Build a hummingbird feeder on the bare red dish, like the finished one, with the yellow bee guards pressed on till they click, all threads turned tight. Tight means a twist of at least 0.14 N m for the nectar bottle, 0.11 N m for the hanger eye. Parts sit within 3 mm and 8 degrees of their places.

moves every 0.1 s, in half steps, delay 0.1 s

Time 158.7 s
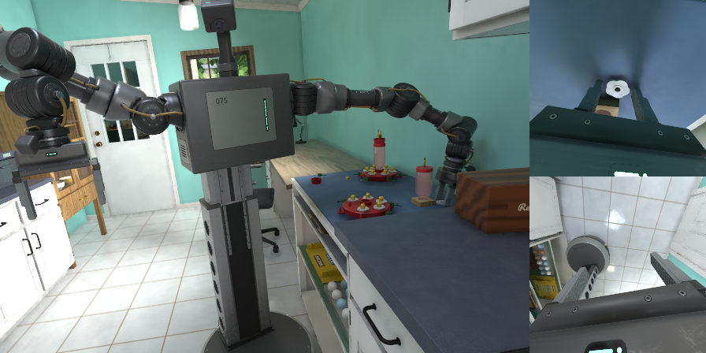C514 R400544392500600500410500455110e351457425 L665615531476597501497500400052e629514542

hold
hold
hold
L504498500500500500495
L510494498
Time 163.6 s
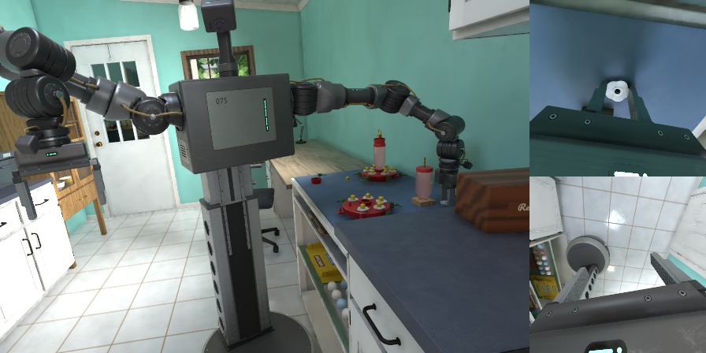C514 R400544392500600500410500455110e351457425 L669616529499600500499500400036e627511556

hold
L504492500502498499500
L509484501501498497500
L508470499
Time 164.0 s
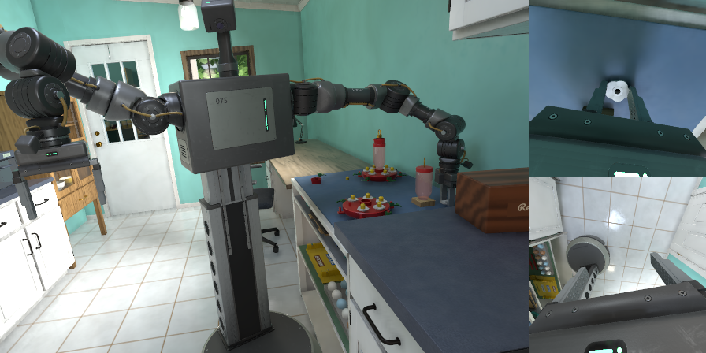C514 R400544392500600500410500455110e351457425 L670615529500600500499500400036e627510556

L501458497500498500500
L498436486500492500500
L494424470500488500500
L483440444500488500500
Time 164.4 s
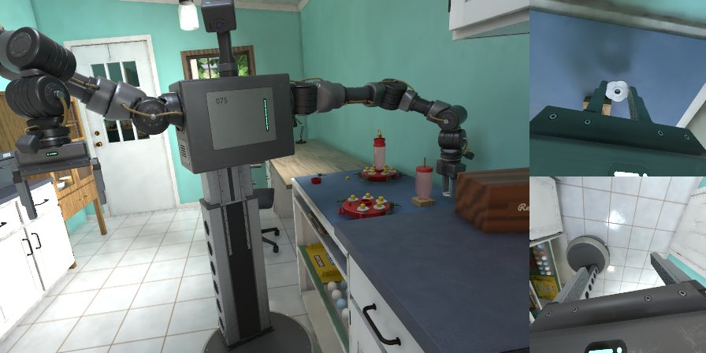C514 R400544392500600500410500455110e351457425 L670605527501600500503500400036e626508559

L467466423501488502500
L443486418501490502500
L425494428500492500500
L412498438500490500500
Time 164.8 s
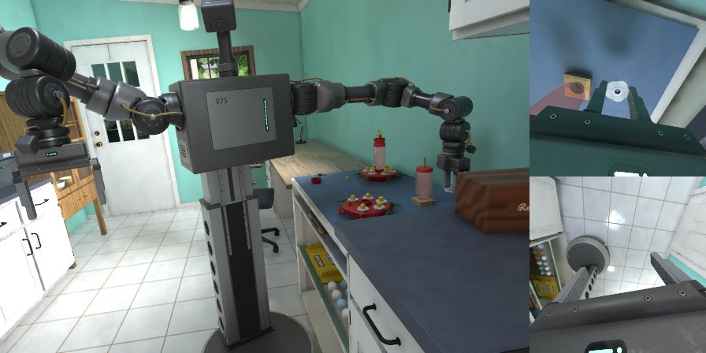C514 R400544392500600500410500455110e351457425 L662598512501600501511500401036e627506556

L409496446498484501500
L407498446499482503500
L408498448499484503500
L412498453501486502500
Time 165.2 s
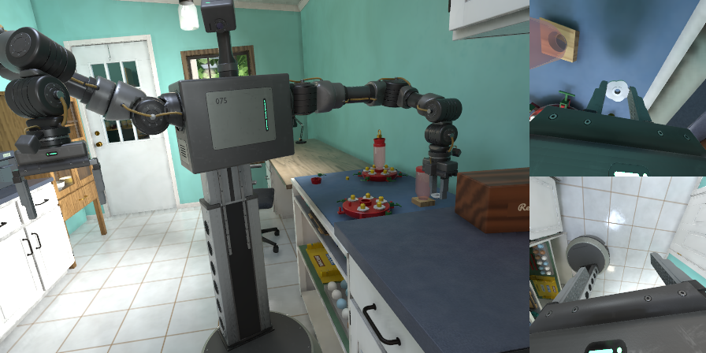C514 R400544393500600500410500455110e351457425 L643597500501600500521500402036e627507555

L418498457500488500500e510496467
L431498467500490500500
L447498473500492500500
L462500484501494502500
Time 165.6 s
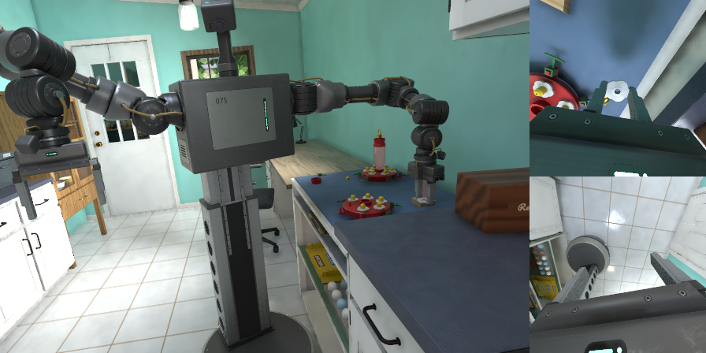C514 R400544392500600500410500455110e351457425 L627597492501600500529500404036e629506549

L477500488
hold
L497500499
hold
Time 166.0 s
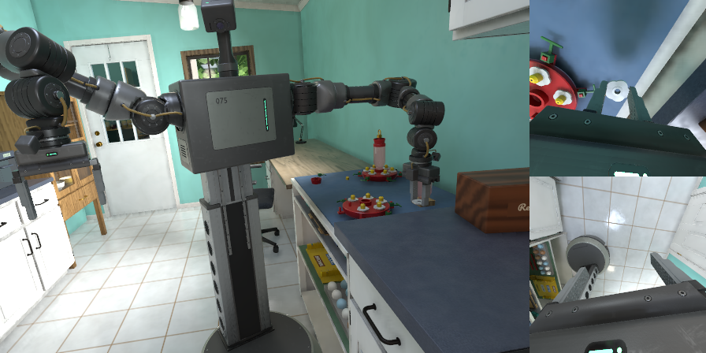C514 R400544392500600500410500455110e351457425 L623597490500600501531500405036e629507546

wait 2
R498500501 L501500497 B498500505
B492500516
B484500531
R501496506 L499498507 B477499546
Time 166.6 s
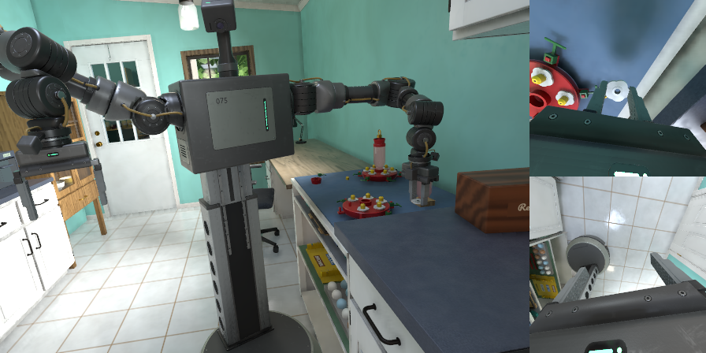C514 R402545392500600500411500454110e352457424 L623597493500600501533501405036e628507549

R501496506 B471498559
L499498507 B468498566
R501498502 B467498566
B467498566
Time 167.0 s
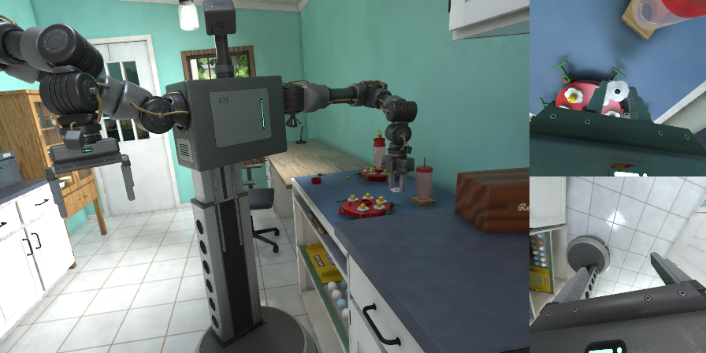C514 R418544393500600500420500439110e363457416 L618597531500600500548500412036e614507586

L499498498 B469498561
B474499551
B480499539
B488499525
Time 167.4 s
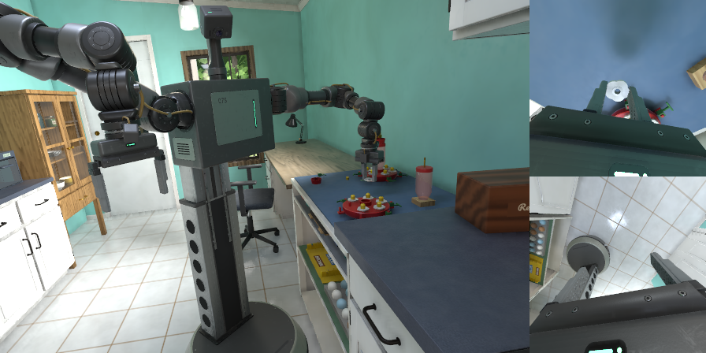C514 R434544397500600500433500426110e377457409 L606597570500600500564500423036e591507624

R499504494 L502502495
L503502492
hold
R500500500
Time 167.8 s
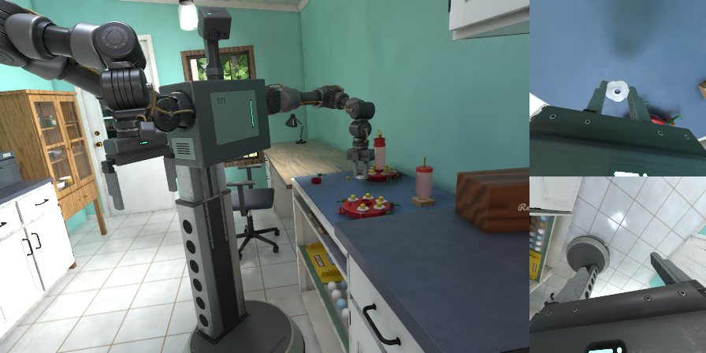C514 R438544398500600500436500423110e379457408 L602597578500600501567500426036e585507631

hold
hold
hold
hold
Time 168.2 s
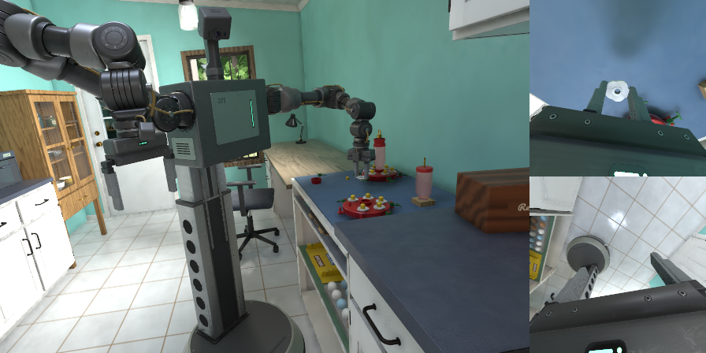C514 R438544398500600500436500423110e379457408 L602597578500600500567500426036e585507631

hold
hold
L497500499
L490500482500496500500
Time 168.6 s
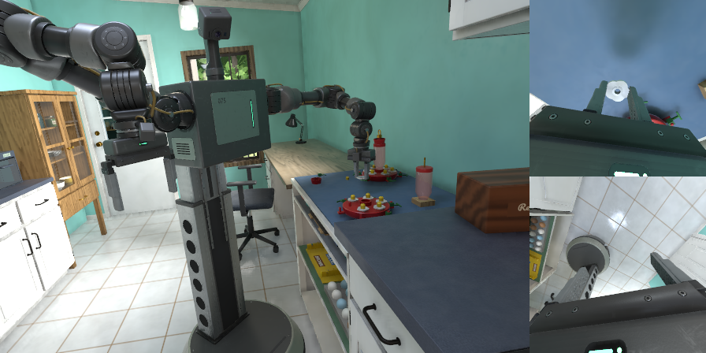C514 R438544398500600500436500423110e379457408 L602597578500600501567500426036e585507631

L478498459500492500500
L464498431500486500500
L452498410500482500500e542496425
L447498398498480501500e547484401
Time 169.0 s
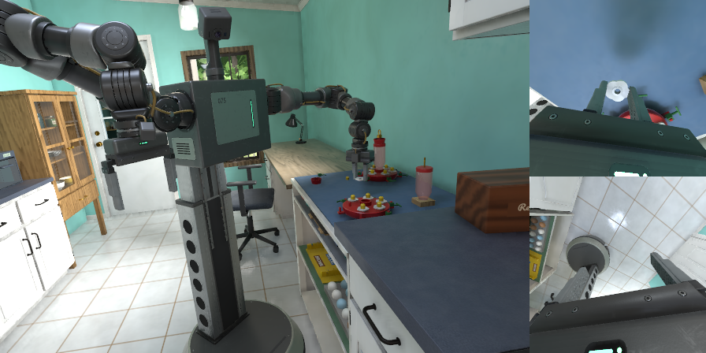C514 R438544398500600500436500423110e379457408 L598597570500600500571500430036e589507625

L447496397500480500500e546480389
L444496396500480500500e541478378
Re501502502 L443498398500478500500e530480374
L447498398498478501500e520488376
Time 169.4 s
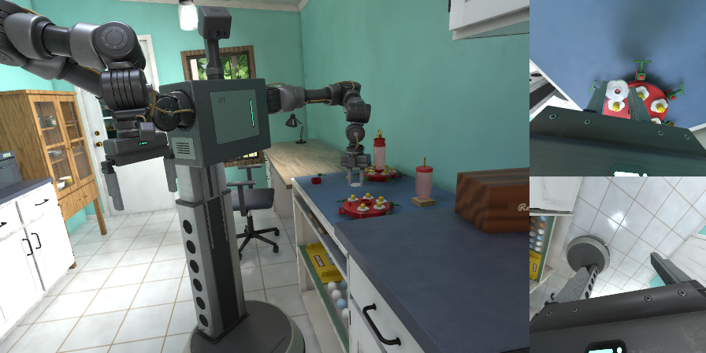C514 R438544398500600500436500423110e380457408 L587596549501600501580500440036e598504602

L449502407499478503500e511496384
L458508422499482503500e504504404
L467514438500488500500e499512422
L480518463500494500500
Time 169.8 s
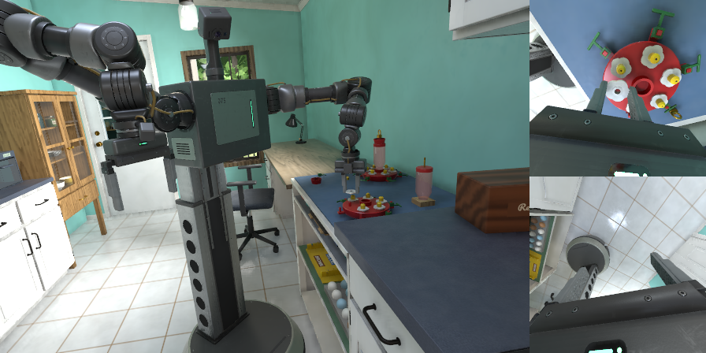C514 R438544398500600500436500423110e380457408 L576597528500600500589500454036e601503575

L490518482
L498514494
L499510498
L500506500
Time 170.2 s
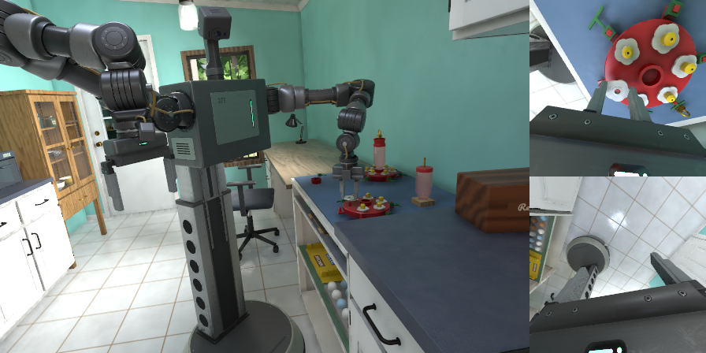C514 R438544398500600500436500423110e380457408 L574601524500600501589500455036e601506571

hold
hold
hold
hold
